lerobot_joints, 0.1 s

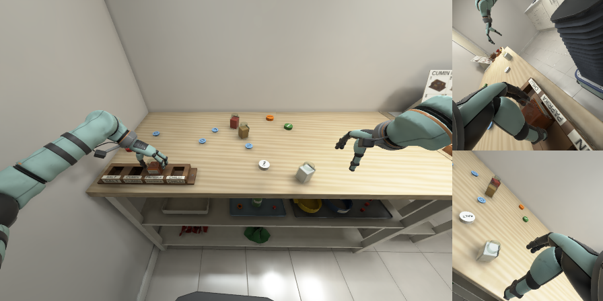R joints 96 97 -83 121 -126 70 -141, 498 -325 177, 0 0 -100, 100 -7 0, 77, tips 13 -6 104, 18 84 106, 3 85 105. L joints 54 66 -36 81 140 -97 -38, 520 306 67, 0 0 -100, -6 100 0, 58, tips 13 -4 105, 18 -74 106, 3 -74 105. Torso joints 226. Base. Camera 158 6 496, 73 5 -68, 6 -100 -1
{"right_j1.pos": 96.2, "right_j2.pos": 96.6, "right_j3.pos": -82.9, "right_j4.pos": 121.1, "right_j5.pos": -126.1, "right_j6.pos": 70.4, "right_j7.pos": -140.8, "right_grip.pos": 96, "right_thumb_x.pos": 12.8, "right_thumb_y.pos": -5.7, "right_thumb_z.pos": 104.4, "right_index_x.pos": 17.7, "right_index_y.pos": 83.5, "right_index_z.pos": 105.6, "right_middle_x.pos": 3.4, "right_middle_y.pos": 84.6, "right_middle_z.pos": 105.3, "left_j1.pos": 54.1, "left_j2.pos": 66.4, "left_j3.pos": -36.1, "left_j4.pos": 80.7, "left_j5.pos": 139.8, "left_j6.pos": -96.8, "left_j7.pos": -38.4, "left_grip.pos": 71, "left_thumb_x.pos": 13.0, "left_thumb_y.pos": -4.0, "left_thumb_z.pos": 104.6, "left_index_x.pos": 17.6, "left_index_y.pos": -73.9, "left_index_z.pos": 105.5, "left_middle_x.pos": 3.4, "left_middle_y.pos": -74.5, "left_middle_z.pos": 105.3, "t1.pos": 226.1, "forward.pos": 0.0, "left.pos": 0.0, "turn_left.pos": 0.0}

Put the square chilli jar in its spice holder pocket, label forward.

{"right_j1.pos": 95.4, "right_j2.pos": 93.2, "right_j3.pos": -83.9, "right_j4.pos": 114.8, "right_j5.pos": -131.6, "right_j6.pos": 75.7, "right_j7.pos": -134.0, "right_grip.pos": 79, "right_thumb_x.pos": 12.7, "right_thumb_y.pos": 0.3, "right_thumb_z.pos": 104.3, "right_index_x.pos": 17.8, "right_index_y.pos": 76.5, "right_index_z.pos": 105.3, "right_middle_x.pos": 3.4, "right_middle_y.pos": 76.4, "right_middle_z.pos": 105.3, "left_j1.pos": 55.7, "left_j2.pos": 67.8, "left_j3.pos": -36.1, "left_j4.pos": 81.7, "left_j5.pos": 141.4, "left_j6.pos": -97.9, "left_j7.pos": -36.0, "left_grip.pos": 70, "left_thumb_x.pos": 13.0, "left_thumb_y.pos": -4.7, "left_thumb_z.pos": 104.6, "left_index_x.pos": 17.6, "left_index_y.pos": -74.2, "left_index_z.pos": 105.5, "left_middle_x.pos": 3.4, "left_middle_y.pos": -74.8, "left_middle_z.pos": 105.3, "t1.pos": 226.1, "forward.pos": 0.0, "left.pos": 0.0, "turn_left.pos": 0.0}
